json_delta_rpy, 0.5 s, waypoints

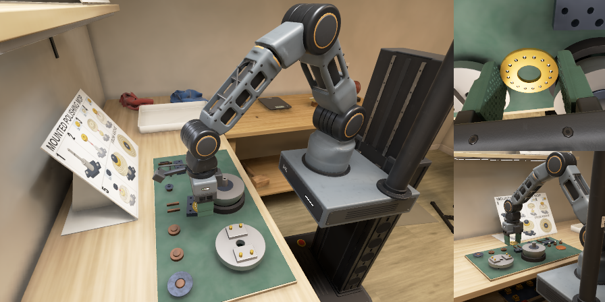R 501 127 89, 0 1 -100, 4 -100 -1, 53. Base. Camera 551 580 526, -20 -83 -52, -97 22 2

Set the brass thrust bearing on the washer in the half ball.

{"arm": {"position": {"x": -69.9, "y": -76.8, "z": 29.1}, "grip": 0.50}, "base": {"forward": 0.1, "left": 0.0, "turn_left": 0.0}}
